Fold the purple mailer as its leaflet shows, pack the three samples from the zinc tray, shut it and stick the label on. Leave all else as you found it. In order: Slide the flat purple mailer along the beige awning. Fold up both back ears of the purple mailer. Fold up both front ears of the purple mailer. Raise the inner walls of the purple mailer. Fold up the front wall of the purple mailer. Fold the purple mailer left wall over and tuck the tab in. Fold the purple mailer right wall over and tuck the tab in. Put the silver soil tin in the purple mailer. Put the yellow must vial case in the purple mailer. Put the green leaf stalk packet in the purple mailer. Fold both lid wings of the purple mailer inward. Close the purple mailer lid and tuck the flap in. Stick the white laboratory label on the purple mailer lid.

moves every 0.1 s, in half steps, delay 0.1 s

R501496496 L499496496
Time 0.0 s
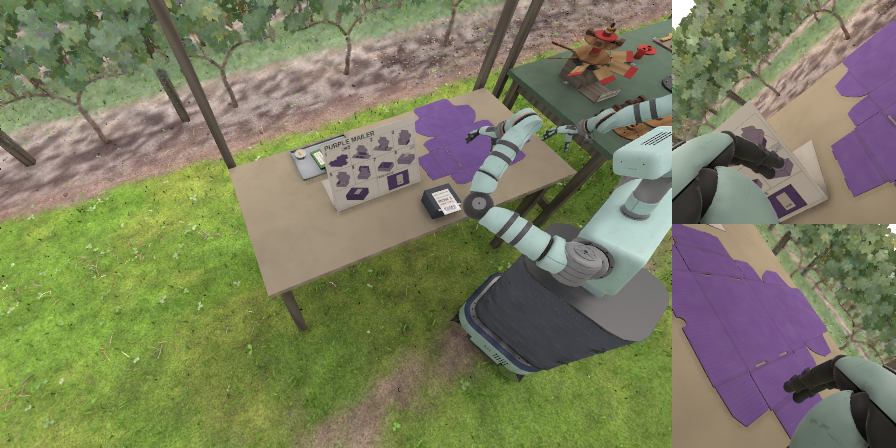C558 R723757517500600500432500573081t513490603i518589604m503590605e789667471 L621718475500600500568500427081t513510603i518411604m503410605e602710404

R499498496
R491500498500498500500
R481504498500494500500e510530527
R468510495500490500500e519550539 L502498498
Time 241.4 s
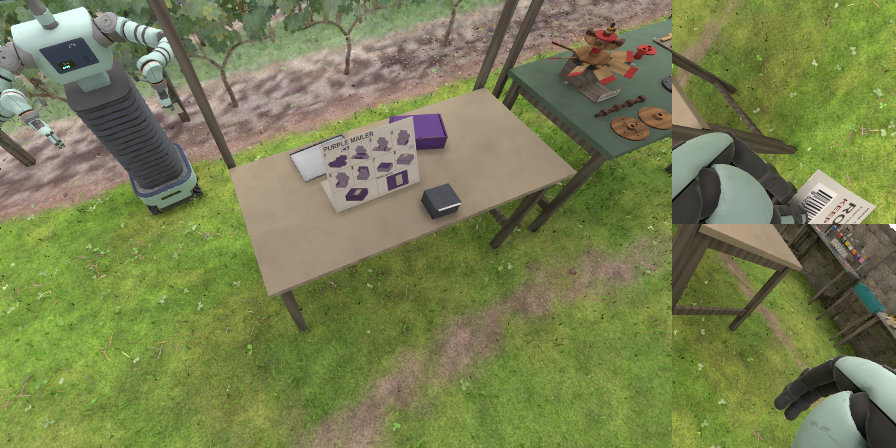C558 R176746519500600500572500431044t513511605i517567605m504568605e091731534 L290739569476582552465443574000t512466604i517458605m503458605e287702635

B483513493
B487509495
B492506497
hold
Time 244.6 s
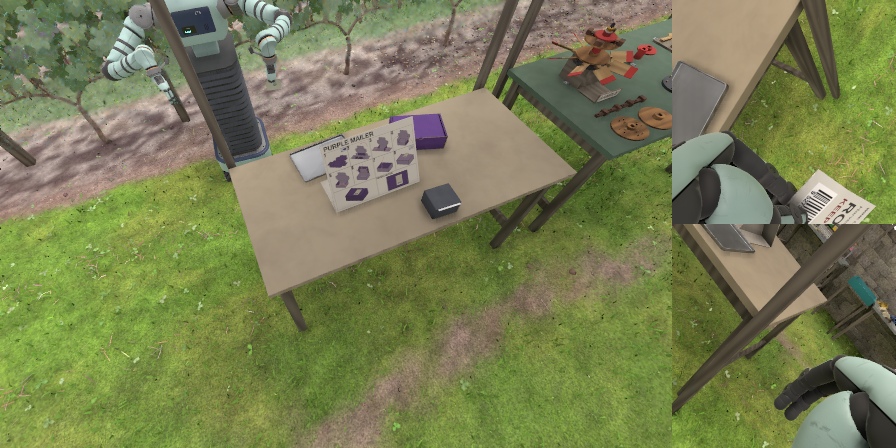C558 R285746590500600500555500416044t513511605i517567605m504568605e204731626 L407740613488582556483443580000t512466604i517458605m503458605e418702679

B500525495
B500518496
B500512498
hold
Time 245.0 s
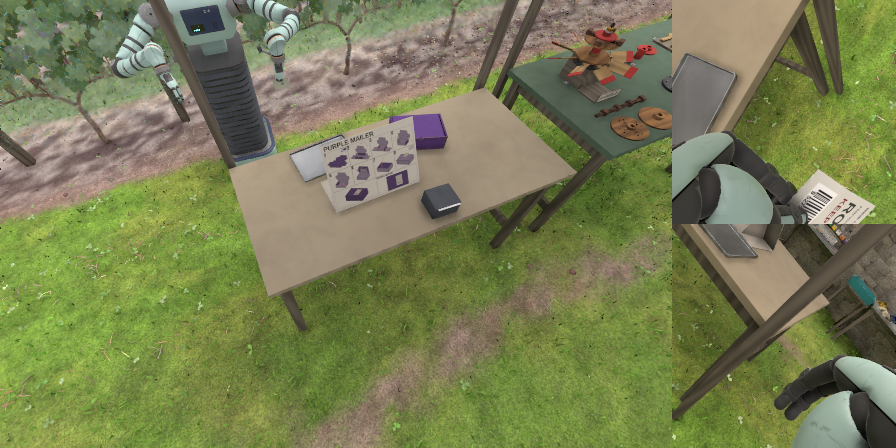C558 R293746593500600500553500415044t513511605i517567605m504568605e213731631 L415740615488582556484443580000t512466604i517458605m503458605e428702681

B501504499
B503509499
B505516498
B508523498
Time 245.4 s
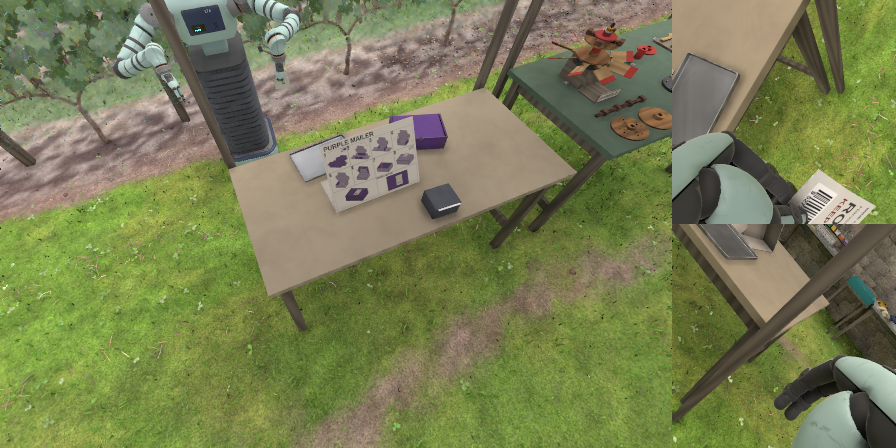C558 R295746593501600500553500415044t513511605i517567605m504568605e216731632 L417739614489582556484443580000t512466604i517458605m503458605e431702681

B510530497
B512537496
B514542496
B516547496
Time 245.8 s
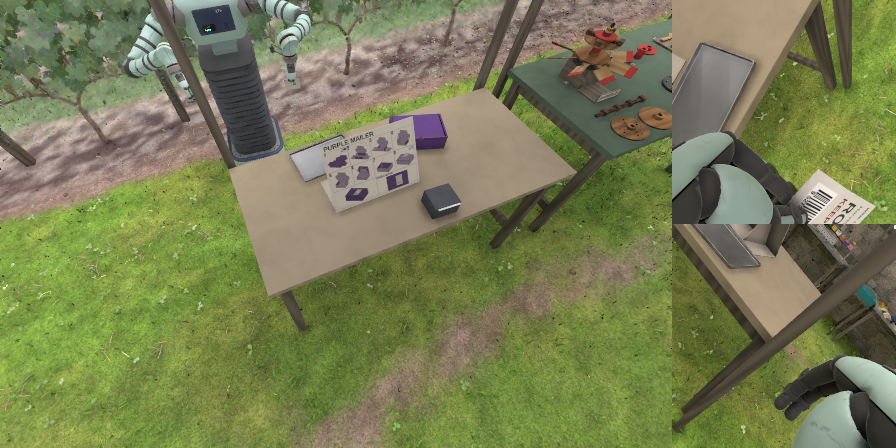C558 R309746593500600500552500415044t513511605i517567605m504568605e229731632 L432739613489582556485443581000t512466604i517458605m503458605e444702679

B518552495
B519557494
B520560494
B521562494
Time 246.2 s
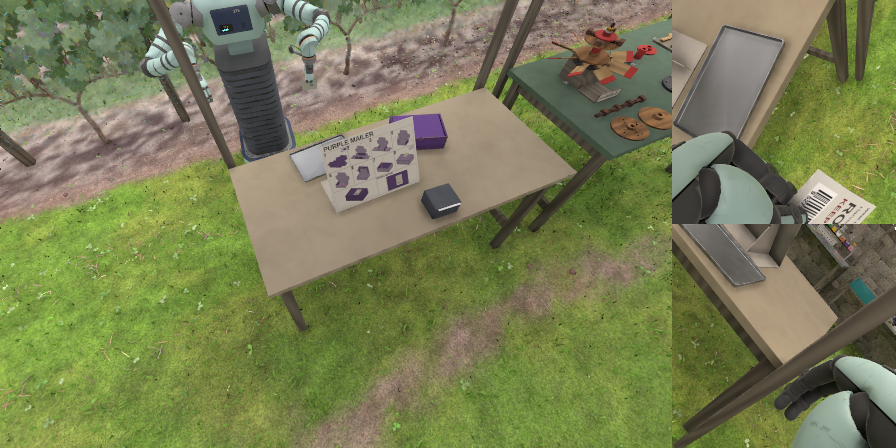C558 R332746592500600501551500414044t513511605i517567605m504568605e252731633 L455739610491582557486443581000t512466604i517458605m503458605e467702677

B522565494
B523567494
B523567494
B522567493
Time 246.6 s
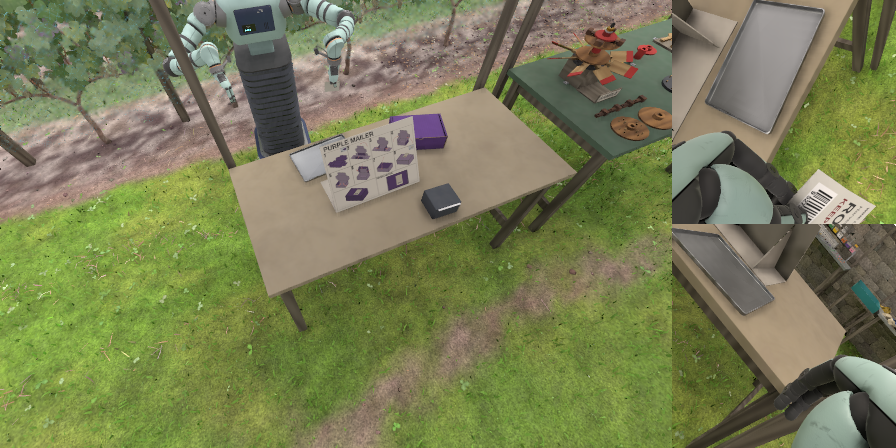C558 R360746591500600500549500413044t513511605i517567605m504568605e280731633 L483739607491582557488443581000t512466604i517458605m503458605e496702673

B522566493
B522565494
B521563495
B520559494
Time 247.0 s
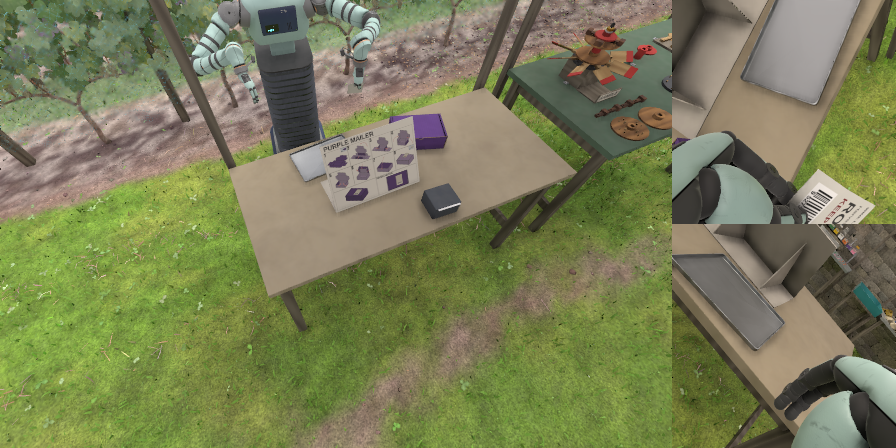C558 R389746589500600500548500412044t513511605i517567605m504568605e309731633 L512739602492582557490443581000t512466604i517458605m503458605e526702668

B519555494
B517551495
B515546496
B514540496
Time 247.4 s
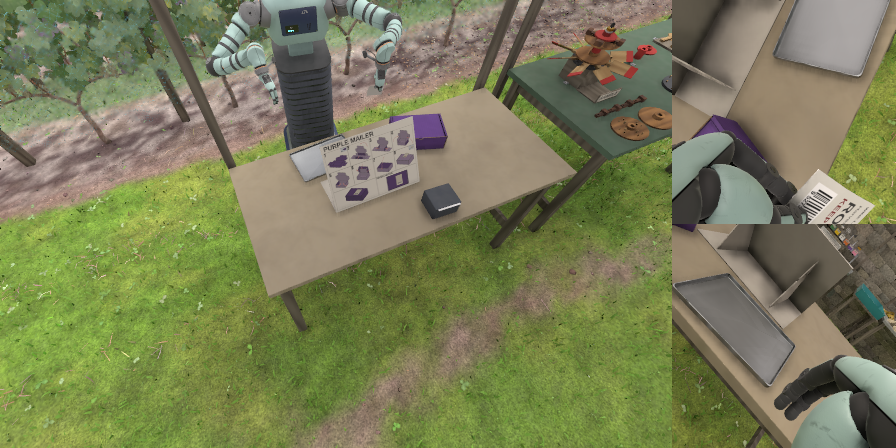C558 R412746587500600500546500411044t513511605i517567605m504568605e334731632 L535740598493582557491443581000t512466604i517458605m503458605e552702664

B512535497
B509529497
B507522498
B505515499
